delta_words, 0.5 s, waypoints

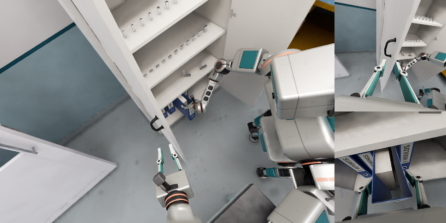R -77 1349 744, -47 67 58, 78 0 63, 96. L -120 595 133, -26 50 83, 96 0 29, 30. Camera 1689, -17 88 44, 98 19 0

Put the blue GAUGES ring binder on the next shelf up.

R left 55 down 1 away 62 tipnear 7 tipright 6 L right 0
